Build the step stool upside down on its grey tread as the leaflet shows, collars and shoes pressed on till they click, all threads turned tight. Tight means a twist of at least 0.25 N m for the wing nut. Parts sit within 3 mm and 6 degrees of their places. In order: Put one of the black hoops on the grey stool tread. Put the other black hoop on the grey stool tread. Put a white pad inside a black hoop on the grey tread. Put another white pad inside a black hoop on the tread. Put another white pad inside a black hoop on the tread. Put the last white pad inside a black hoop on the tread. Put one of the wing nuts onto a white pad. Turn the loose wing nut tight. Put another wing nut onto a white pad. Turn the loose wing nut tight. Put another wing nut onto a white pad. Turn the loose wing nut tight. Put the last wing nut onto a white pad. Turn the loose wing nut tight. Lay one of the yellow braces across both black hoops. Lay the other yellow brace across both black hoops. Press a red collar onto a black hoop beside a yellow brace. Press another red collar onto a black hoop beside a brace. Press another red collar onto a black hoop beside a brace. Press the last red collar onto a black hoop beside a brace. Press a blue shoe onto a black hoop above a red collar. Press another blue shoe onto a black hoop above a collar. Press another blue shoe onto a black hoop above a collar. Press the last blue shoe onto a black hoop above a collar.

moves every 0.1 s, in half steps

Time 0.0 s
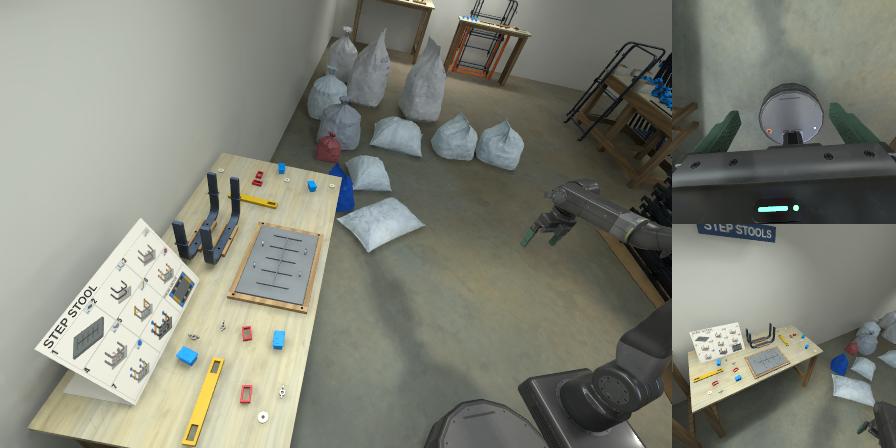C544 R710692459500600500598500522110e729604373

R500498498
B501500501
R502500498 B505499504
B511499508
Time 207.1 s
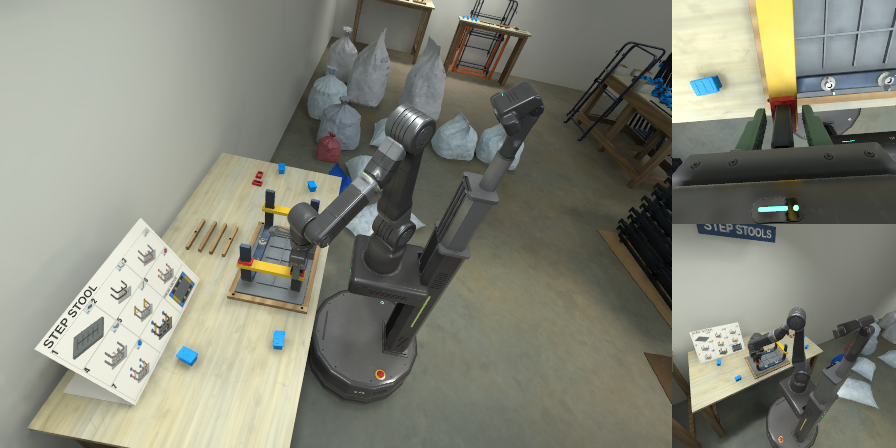C544 R507726425500600500511500599044e568604456

hold
hold
hold
R502486500
R502462500
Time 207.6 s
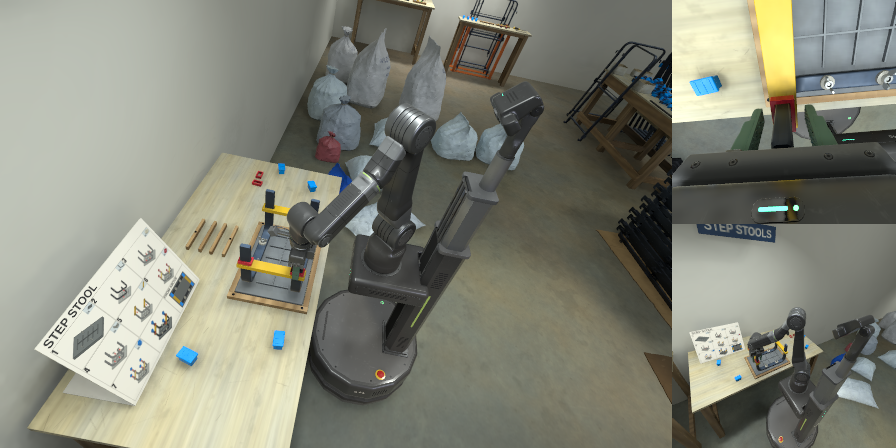C544 R507726425500600500511500599050e568604456

R500432502
R500402502
R496392516
R486402540
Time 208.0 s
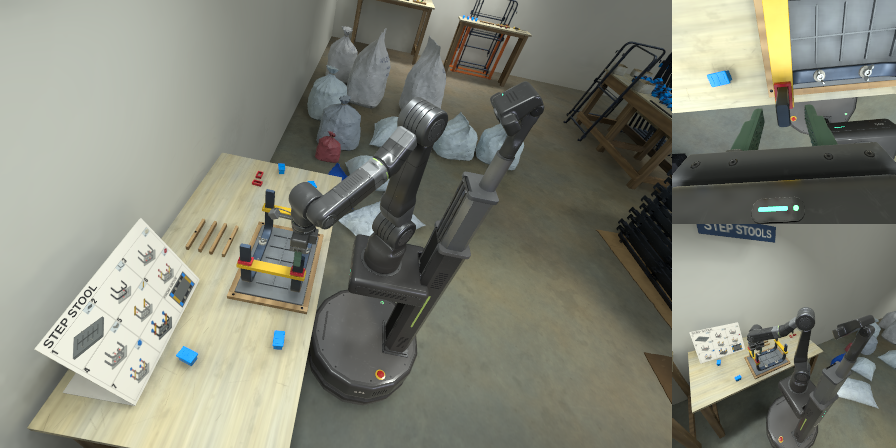C544 R507706426500600500511500599050e577602465

R472426569
R461454594
R456478609
R455490615
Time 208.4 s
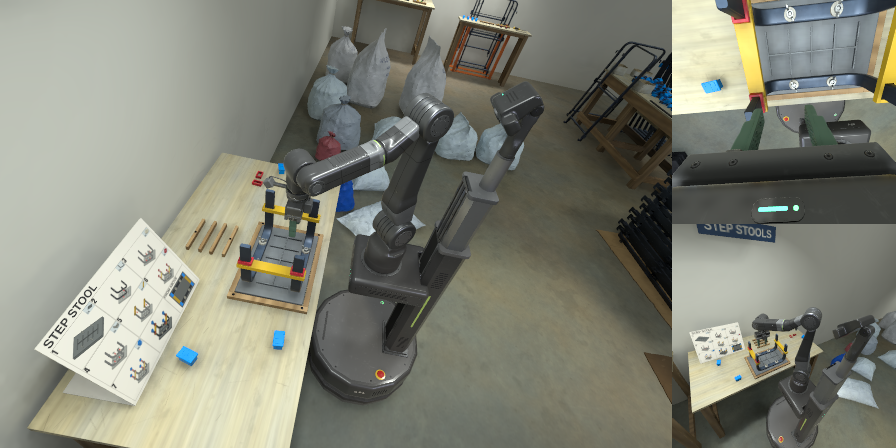C544 R500695444500600499511501599050e581601470

R455496617502502500500
R455500615
R455506615
R455508615502502502500
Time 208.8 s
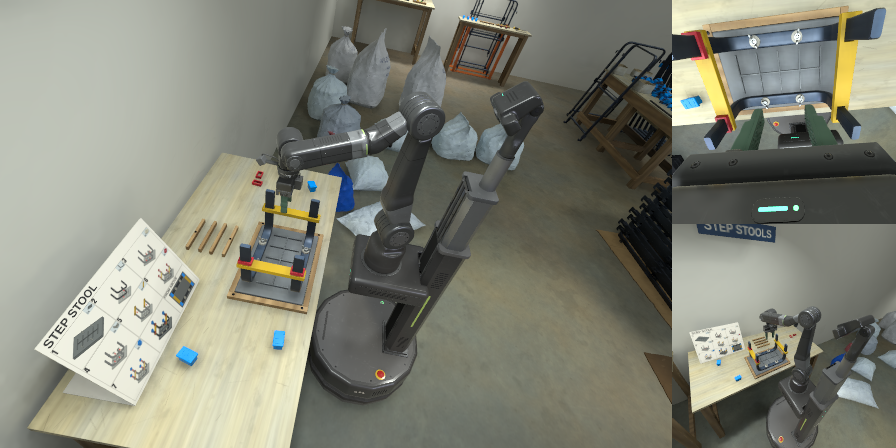C544 R491694466501600499512501599050e576602471

R453510615
R453510615
R455512615
R455514615502502500500
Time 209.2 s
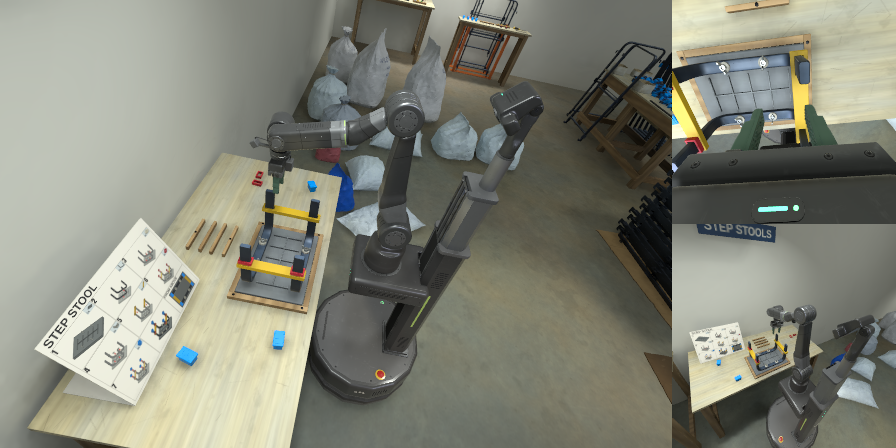C544 R480696494500600499513500599050e564604475

R455514615
R455514613500502500500
R457516613500502502500
R457518613502502502500
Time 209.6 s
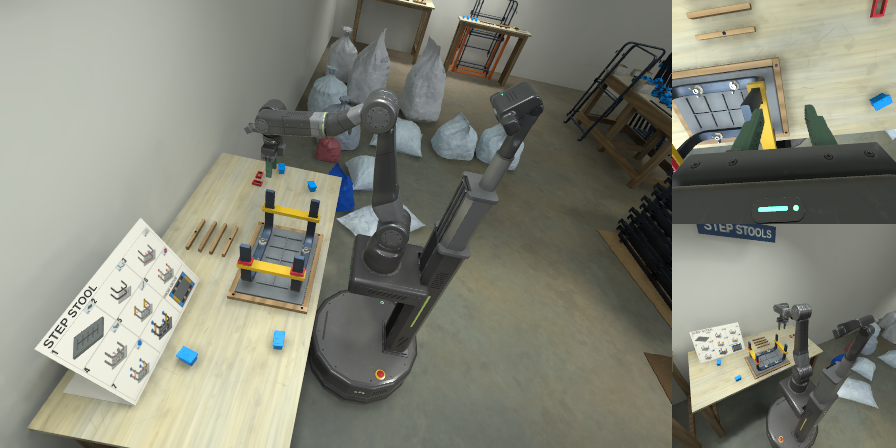C544 R470699518500600499514501599050e549608483

R456522611
R456528611
R458532608500502500500
R458536606
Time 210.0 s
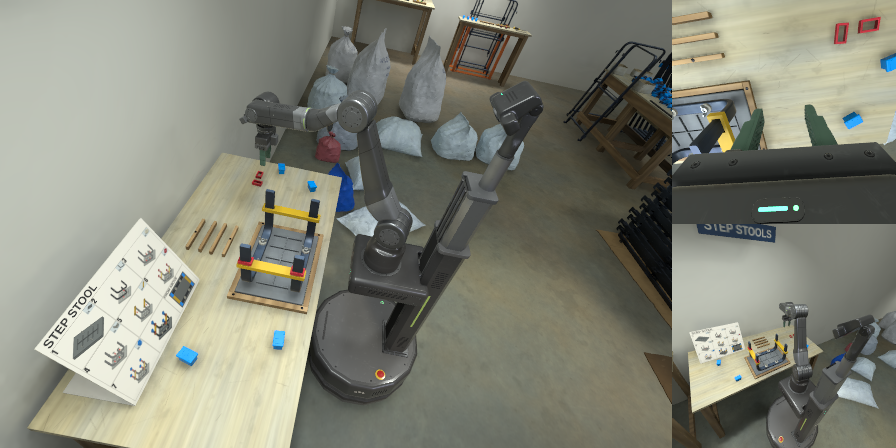C544 R460705543501600499515501599050e534618496

R460546602502502502500
R463554598
R465564592
R466576584
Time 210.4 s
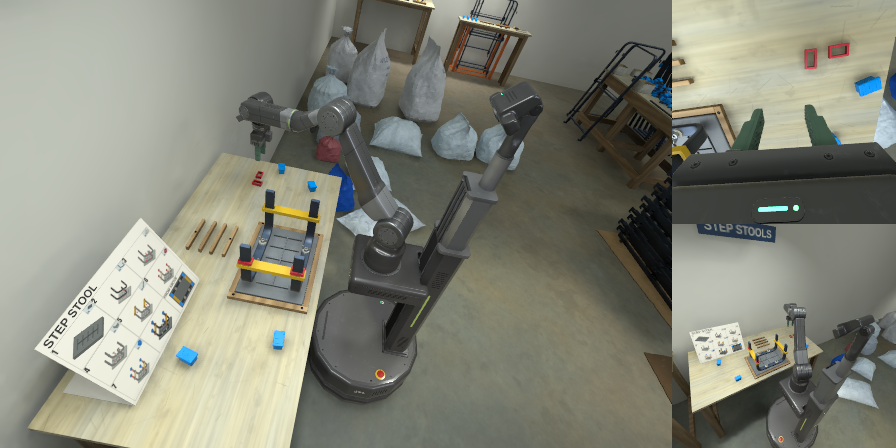C544 R452716565500600500516500599050e521632510

R471588571
R477598558
R484598542500502500500
R490592525
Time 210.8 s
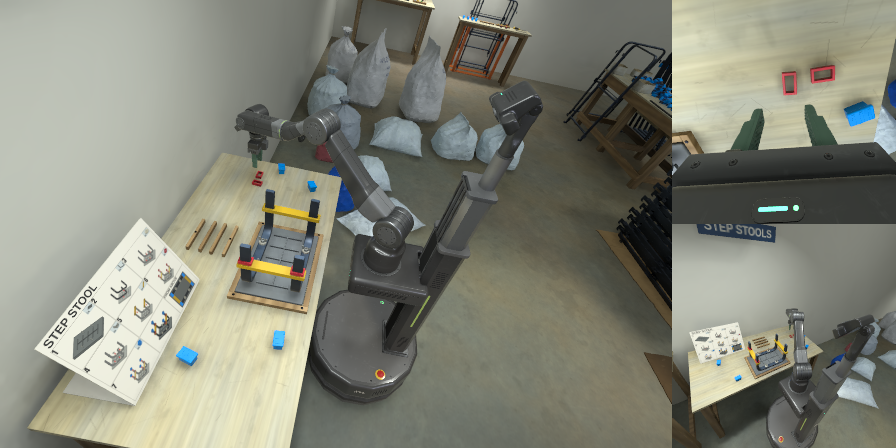C544 R446737578501600499517501599050e512648520

R495576511502500502500
R498552502
R500528500
hold
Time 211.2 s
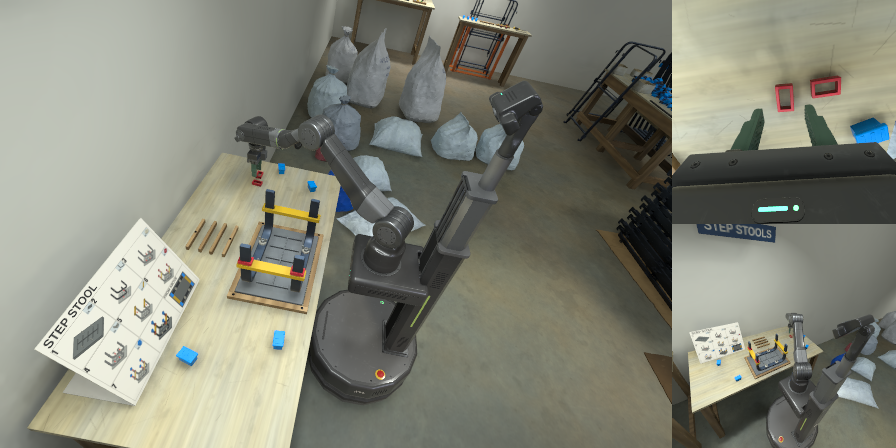C544 R445750580500600500517500599050e508655523

R502500498
hold
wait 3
R502496496
hold
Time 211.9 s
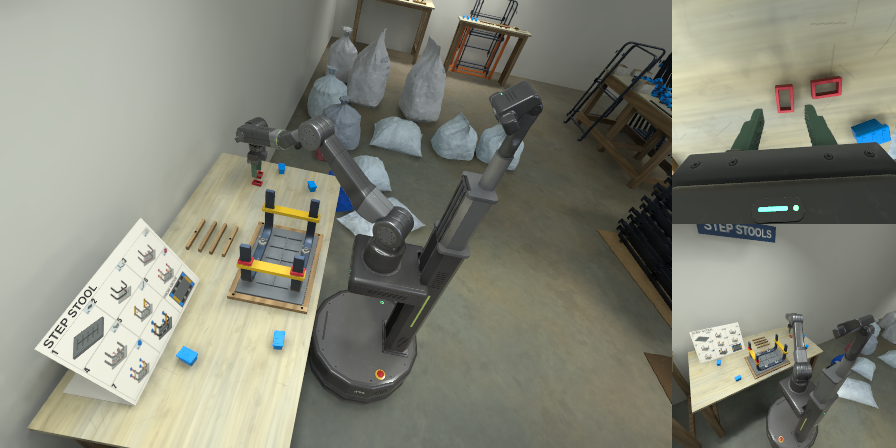C544 R445750580500600500517500599050e508654523

R502496496
hold
hold
R502498498500500500487
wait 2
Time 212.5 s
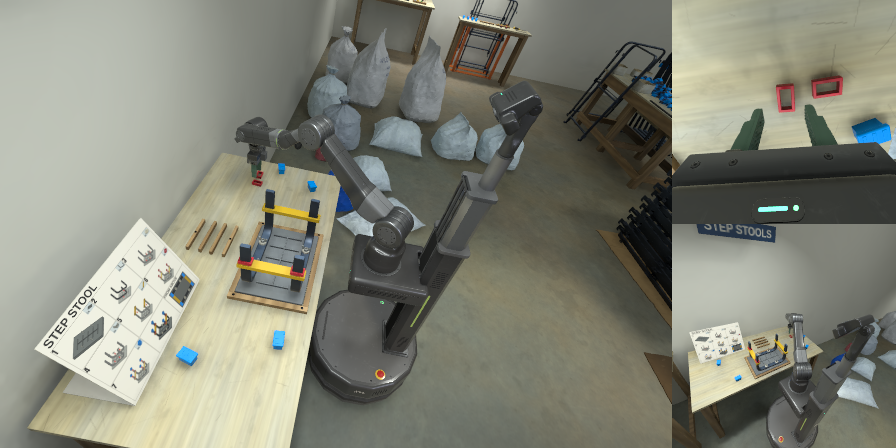C544 R445750580500600500517500599044e509654522

hold
hold
hold
R502502498
R504518500
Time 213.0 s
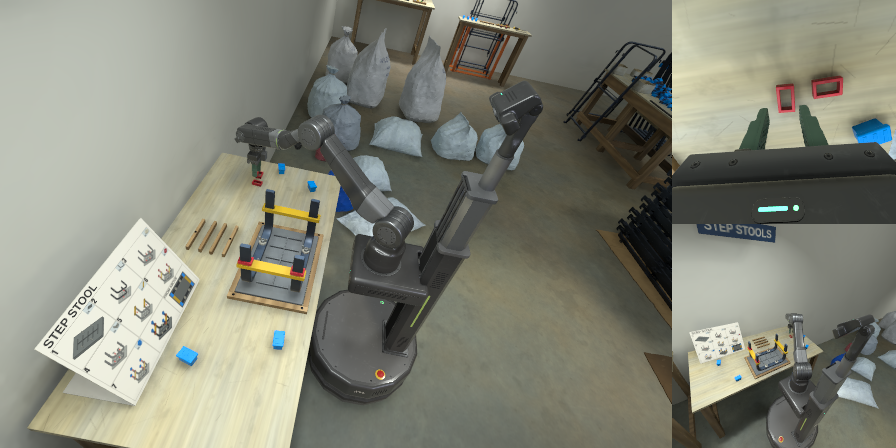C544 R445751580500600500517500599037e508654523

R506538499
R506552501
R504554502
R502546500
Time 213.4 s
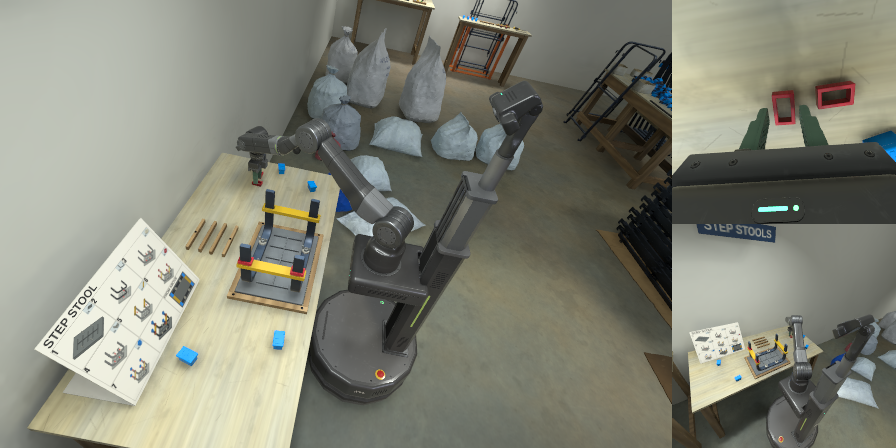C544 R446762580500600500517500599037e506659524

R502530498
R502514498
R502502498
hold
hold
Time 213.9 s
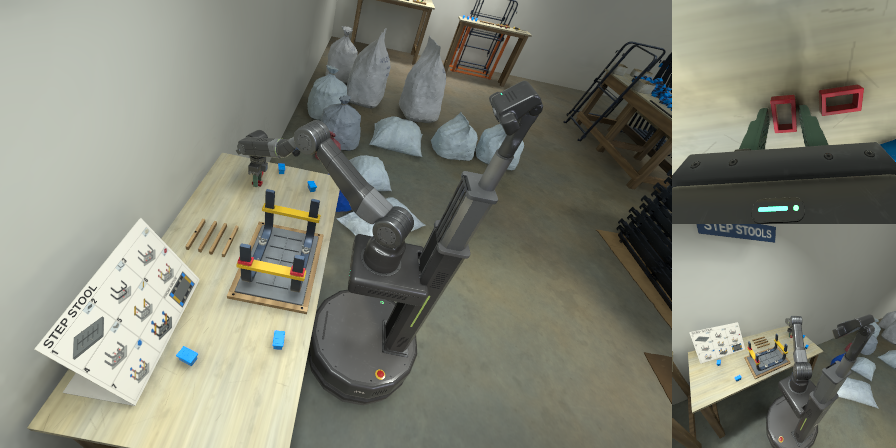C544 R446765580500600500517500599037e506661525

R502498498500502500463
hold
R502498500500500500500
hold
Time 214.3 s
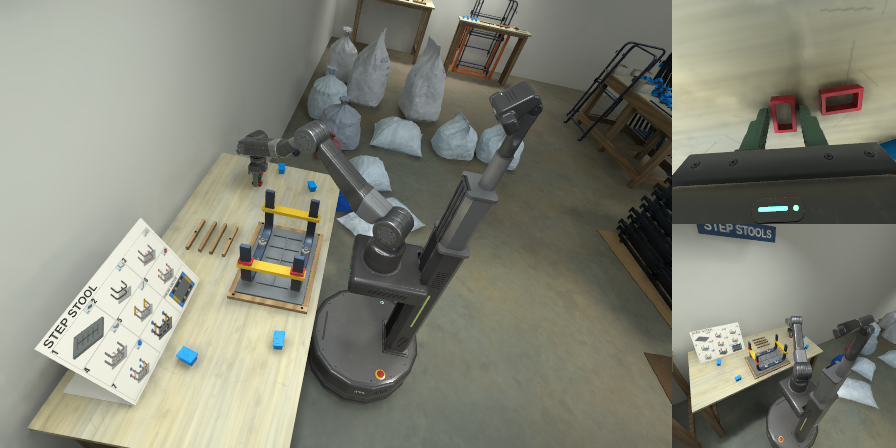C544 R446765580500600500517500599028e506661525

hold
hold
R500494498
R502476498
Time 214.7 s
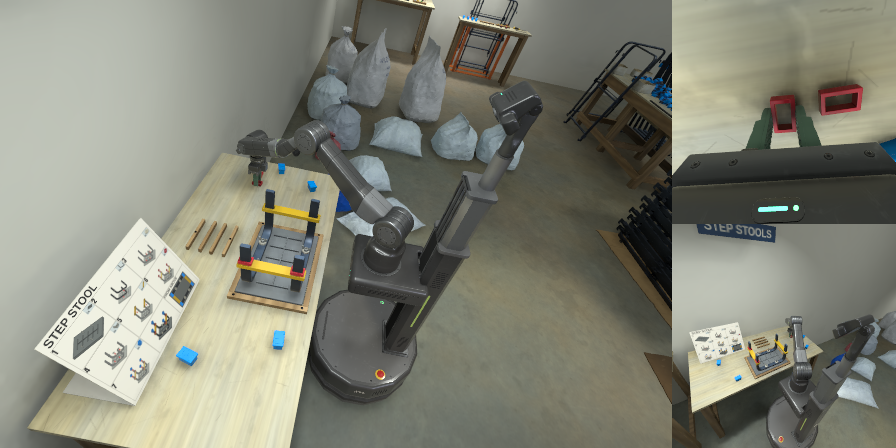C544 R446765580500600500517500599027e506661525

R503452492
R509430471
R517418448500498500500
R524412431
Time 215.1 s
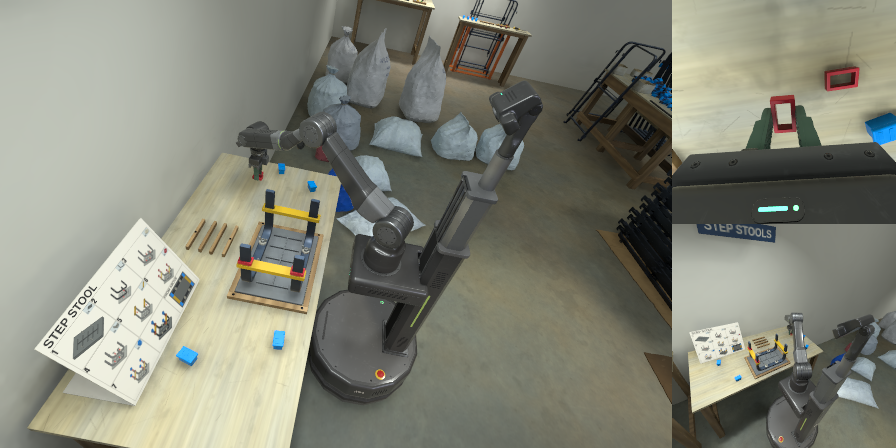C544 R449749573500600500516500599027e510650520

R529416421
R528422417500498498500
R528424417
R528426415500498500500
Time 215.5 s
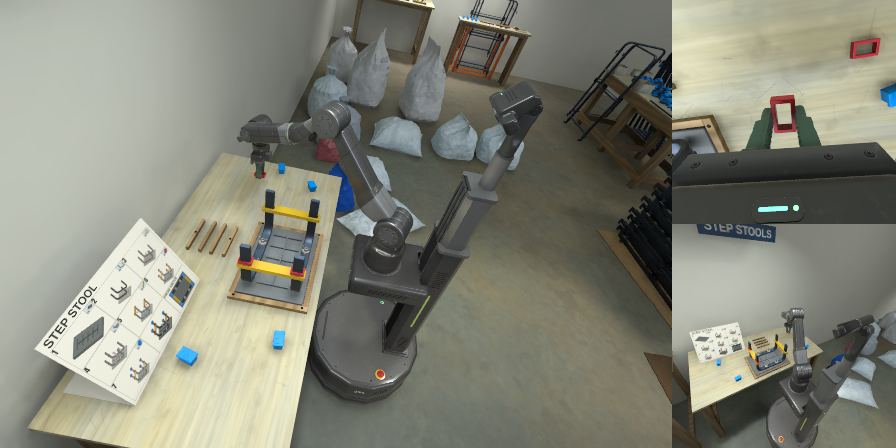C544 R455733555500600501515499599027e519633507

R530426415498498500500
R530426415498496500500
R530428413
R530430413500498498500
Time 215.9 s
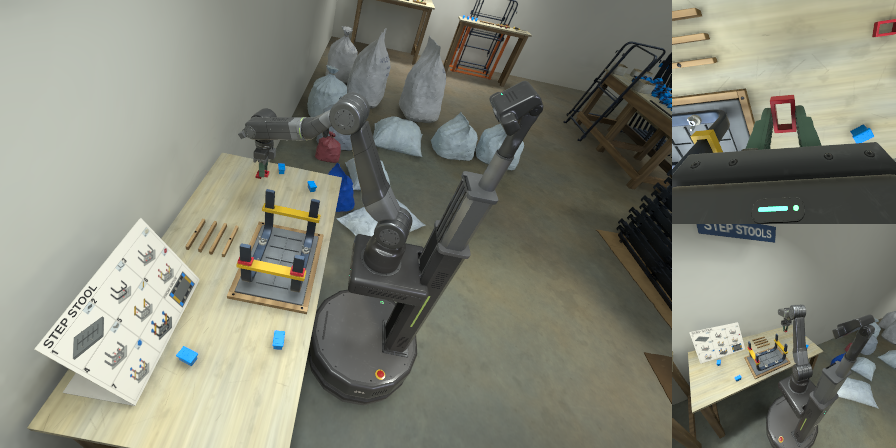C544 R461717536500600500513500599027e531620495

R530430413500496498500
R530430413
R532432411500498500500
R532434411
